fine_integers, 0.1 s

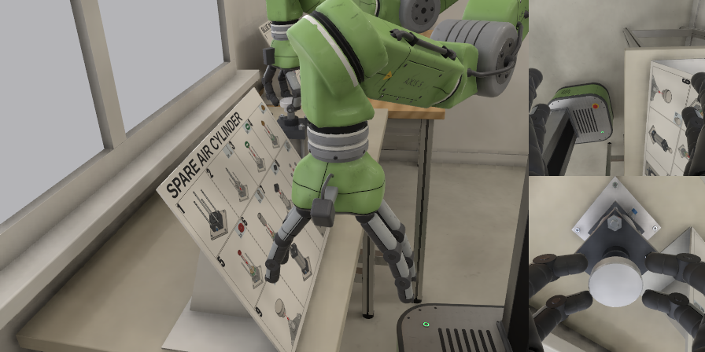R 485 46 987, 0 0 -100, -61 79 0, 44, tips 19 -30 131, 18 30 130, -18 30 130, -18 -30 131. L 371 610 983, 0 0 -100, 98 -18 0, 126, tips 18 74 147, 18 -74 147, -18 -74 147, -18 74 147. Base. Camera 357 1088 1339, 17 -88 -44, -99 -15 -8
48500,4623,98683,10150,-29719,-5,4413,1880,-3010,13100,1842,3003,13039,-1842,2986,13047,-1842,-3005,13059,37069,61005,98274,24069,20128,-12,12610,1842,7400,14657,1842,-7408,14654,-1842,-7408,14654,-1842,7408,14653,0,0,0

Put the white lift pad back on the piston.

48599,4539,101002,10146,-29705,-1,4411,1878,-3000,13102,1842,3068,13056,-1842,2975,13056,-1842,-2994,13069,37072,61009,98271,24068,20128,-20,12610,1842,7401,14657,1842,-7409,14653,-1842,-7409,14653,-1842,7408,14653,-10,-9,-2
